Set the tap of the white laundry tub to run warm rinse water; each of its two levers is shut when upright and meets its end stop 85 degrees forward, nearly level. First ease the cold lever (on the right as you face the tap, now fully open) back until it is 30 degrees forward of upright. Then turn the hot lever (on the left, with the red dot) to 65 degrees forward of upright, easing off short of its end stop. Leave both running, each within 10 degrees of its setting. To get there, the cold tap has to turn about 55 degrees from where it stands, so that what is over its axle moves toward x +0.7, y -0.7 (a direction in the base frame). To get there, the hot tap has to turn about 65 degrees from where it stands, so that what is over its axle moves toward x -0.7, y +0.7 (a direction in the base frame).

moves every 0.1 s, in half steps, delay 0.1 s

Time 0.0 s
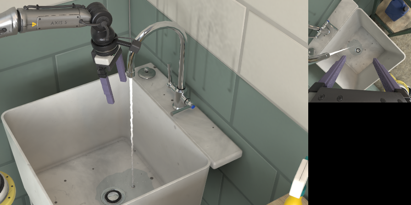C540 R476726526515599507468511406080e401659491

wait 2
R501502504504504501500
R501506509508510503500
R504510514511518504500
R504514520517524506497
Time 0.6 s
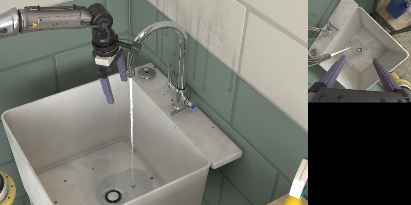C540 R476727528514598511460516410080e401659491

R504518525521528507500
R506520525521528505497
R509522524521530505500
R509520522523530508497
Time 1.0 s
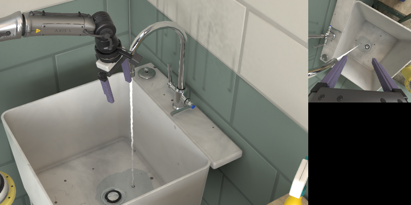C540 R478732534513596525438528426071e403660491

R512520521523530508500
R512522521523530508496
R513522519521530505500
R514522520521530505495
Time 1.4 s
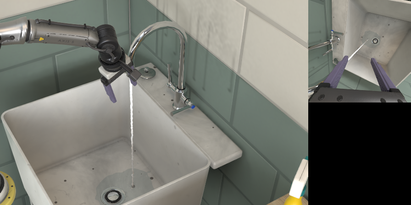C540 R480736538515592537424534445067e405661491

R515524518523528508500
R518524517523528506496
R518526517521530505500
R518524517521530507495
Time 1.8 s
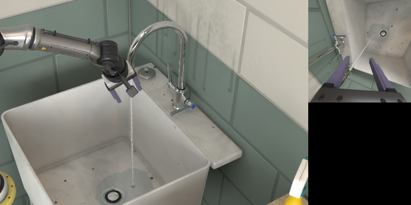C540 R484742543521585549411537473053e407662491

R520526515521530507500
R523528514523530506496
R523526514523530506500
R523526512521530507496
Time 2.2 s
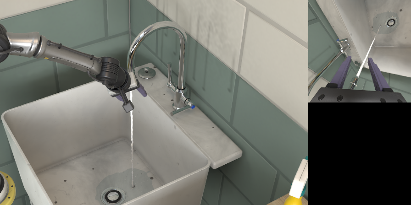C540 R489747545528578556407535497049e410664491

R523528512521530507500
R525528513521530505497
R527528513521528505500
R528530512523528508500
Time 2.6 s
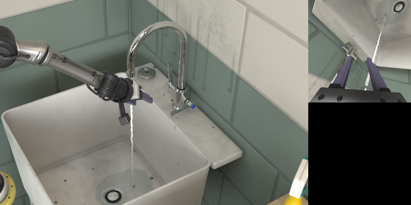C540 R495755549538569562408527526042e414668492

R530530512523530508500
R530528512521530505500
R532528513521530505500
R533530513523530506497
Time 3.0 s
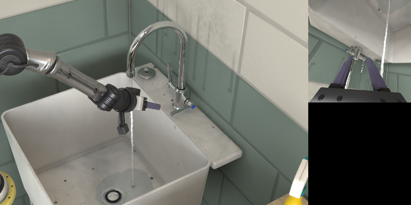C540 R502761551549561563415516551042e418675494

R535532514523530508500
R535532514521530507500
R535530516521530505500
R536528519520528505500
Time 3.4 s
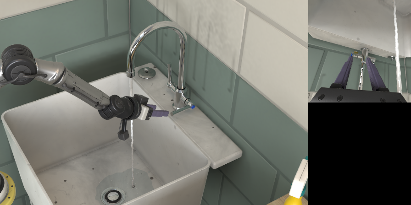C540 R509768554559554560427504568039e421685497

R536526519517524506500
R534526518515520505500
R530524518510514501500
R525522519
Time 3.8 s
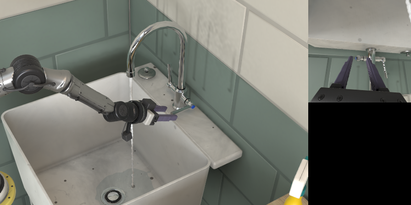C540 R516773558566550557438494578039e424695501

R518514515e521512513
R506506506500500500500
hold
R500500500
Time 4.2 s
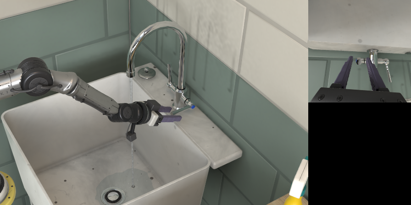C540 R518775560566550556438494578039e427696503

R500500500500500500487
R502498501
R504498499
R504498499
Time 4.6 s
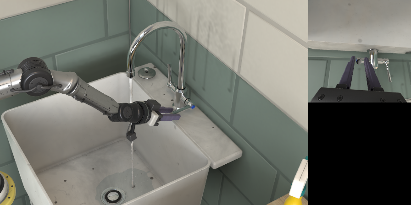C540 R519775560566550556438494578026e427696503

hold
hold
R500500500500500500484
hold
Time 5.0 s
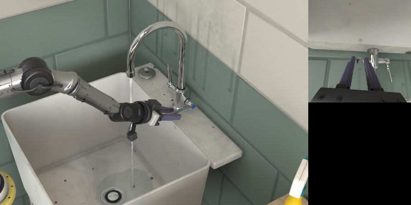C540 R519775560566550556438494578013e427696503

hold
R499500502500500500496
hold
R499500502500500500496
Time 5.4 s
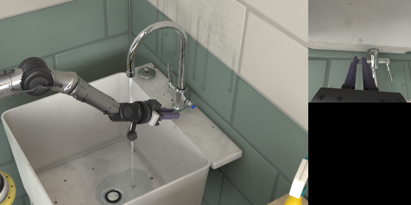C540 R519775560566550556438494578013e427696503

R499496502499500502504
R501484503497500503500
R505470504496500507500
R510456508496500507500
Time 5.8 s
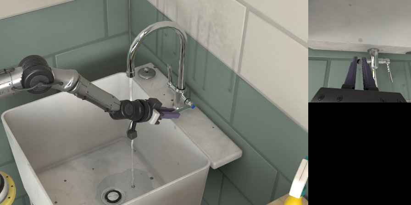C540 R519773560564554554439493579013e428692503

R515448511496502507500
R522448516497500508500
R526452517498500506500
R529458520498498506500
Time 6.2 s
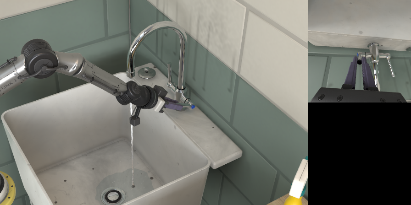C540 R522765562560562551440493580013e432682506

R531462521498498506507
R529470520498498506504
R526478517499498504500
R517486512501500503500
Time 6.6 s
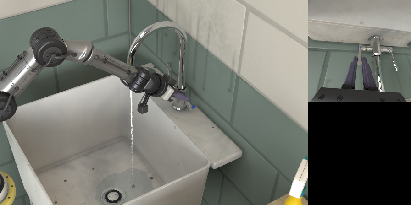C540 R527760565556567549440492579013e437678508

R512490508502500501500
R508492507
hold
hold
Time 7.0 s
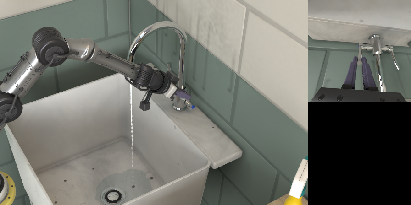C540 R528760565555567549440492580013e438678509

hold
hold
hold
hold
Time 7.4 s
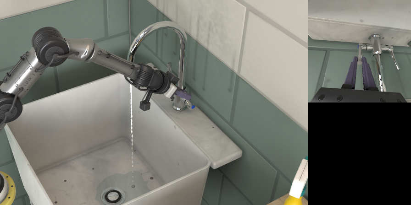C540 R528760565555567549440492580013e438678509

hold
hold
hold
hold
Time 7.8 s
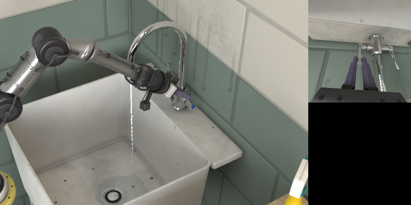C540 R528760565555567549440492580013e438678509

hold
hold
hold
hold
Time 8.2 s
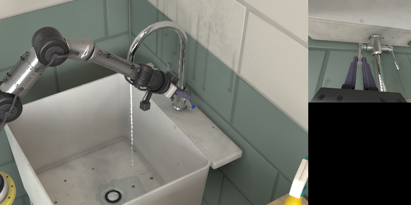C540 R528760565555567549440492580013e438678509

R506494506503500499527
hold
hold
R501500498
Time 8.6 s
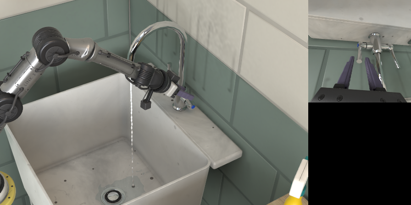C540 R528759566556567549440491579040e438678509

hold
R492490493
R480476483
R463464464
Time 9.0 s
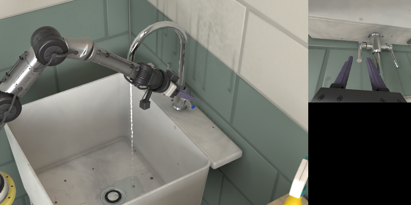C540 R525755563556566550440491579040e436676507

R444462447
R431472436
R421488433
R411500438498502499500
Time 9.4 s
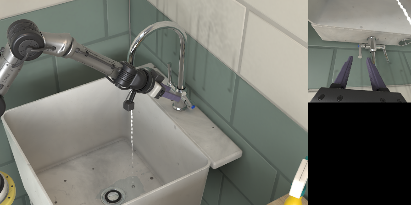C540 R510750550556566550440491580040e422666498

R403504448497504497500
R400504466495504496500
R396502488494506498500
R404502510494508498500
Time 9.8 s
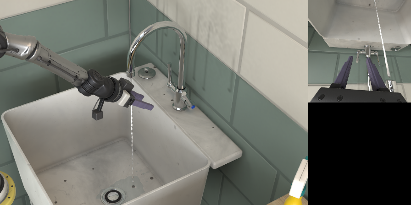C540 R490750544560566546443495582040e401663491

R417502527495506496500
R427502541495506496500
R437502561492508497500e460550487
R451502583493510496500e487552506
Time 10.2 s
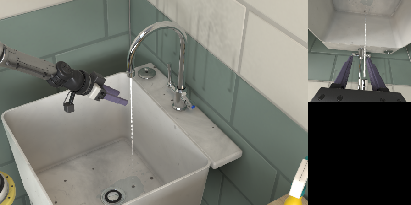C540 R473750555565566538449501586040e387672487

R474502597493510496500e518538540
R500500601493510496500
R526500598493510496500
R550498591496508494500
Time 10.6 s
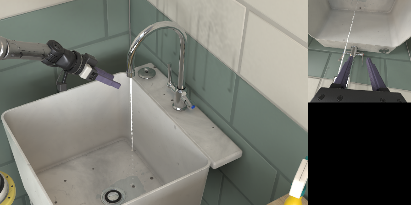C540 R473750574570565530455507589040e394678500

R570494581496506494500
R581490572497506495500e556526578
R590490560499504497500e559530569
R597492552499502497500
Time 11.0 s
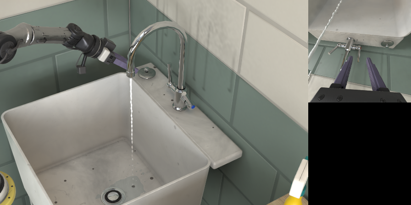C540 R490749591573564524460511591040e406683518

R599500544
R597512537
R583524528
R565532520
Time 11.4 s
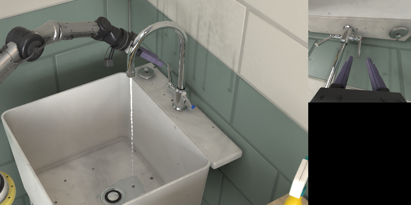C540 R511753600573564524460512591040e420691530

R547530512
R531524508
R516514503
R506504500
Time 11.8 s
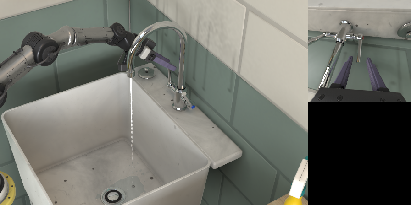C540 R517757601574563524460511591040e425696533

hold
hold
R500500500500500500470
hold
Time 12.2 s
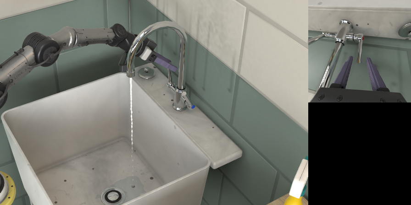C540 R517757601574563524460511591028e426696533

hold
hold
R497500501500500500496
R487500496503498497500
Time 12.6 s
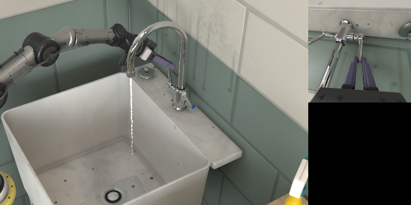C540 R517757601574563524460511591013e426696533

R477502488506496494500
R466506482508494494500
R463510479508496494500
R463516479506498494500e465516467
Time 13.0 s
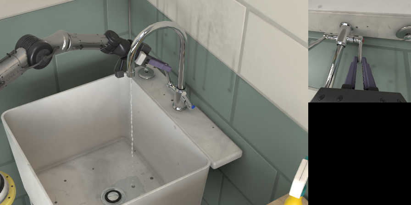C540 R512758598576557530458508590013e420696527

R464520481506498494507
R466526482506496494504
R468532483504498493500
R472536484504498493500
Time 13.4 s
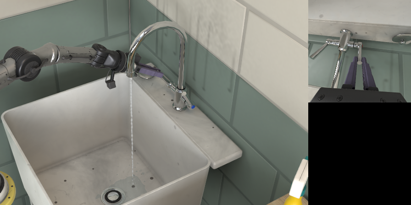C540 R505762594580550534457506590013e413702521

R475540487504498493500e480532483
R479538489504500495500e487526489
R484534492503500497500e492522493
R489524496
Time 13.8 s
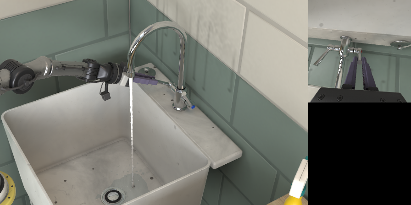C540 R502768592582542537457504590013e410709517

hold
hold
R496512499497500501527
hold
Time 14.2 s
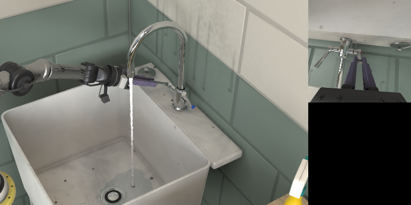C540 R501769592582543537457505590020e409709517

R498504499
R500500500499500502500
R498500499
R485492493
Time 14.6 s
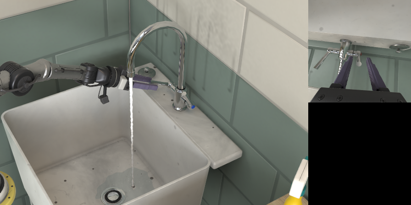C540 R501769592582544537457505590040e410709518

R470482488500500500506e481472487
R451472483e472454482
R434464482500500500531e463442477
R427458486e462434476
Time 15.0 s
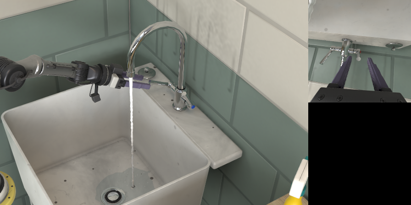C540 R489763588582544537457505590067e403700513

R424454489500500500520e462434481
R426456494
R433460498
R449470502
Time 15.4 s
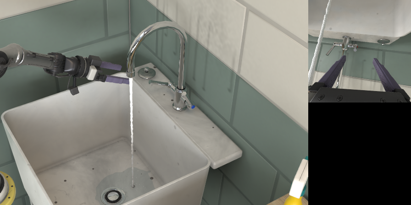C540 R475754587582544537457505590080e395689508

R465478503
R482490502
hold
hold
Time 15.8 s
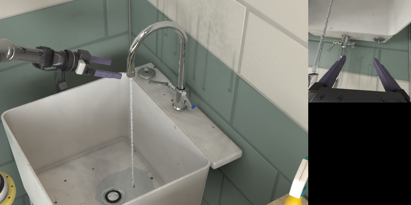C540 R470751587582544537457505590080e393686507

hold
hold
hold
hold
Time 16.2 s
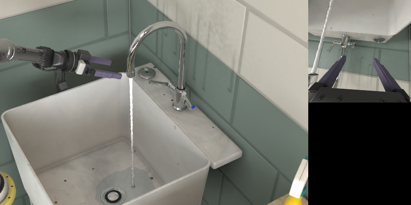C540 R470752588582544537457505590080e393686507

hold
hold
hold
hold
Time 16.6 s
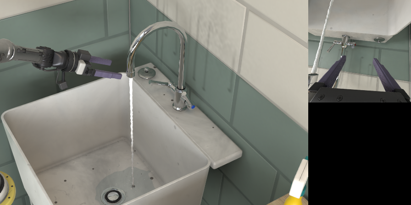C540 R470752588582544537457505590080e393686507

hold
hold
hold
hold
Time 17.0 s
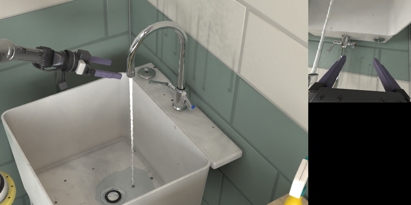C540 R470752588582544537457505590080e393686507

hold
hold
hold
hold
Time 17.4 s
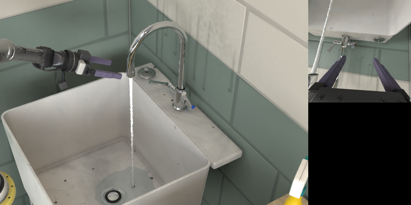C540 R470752588582544537457505590080e393686507

done
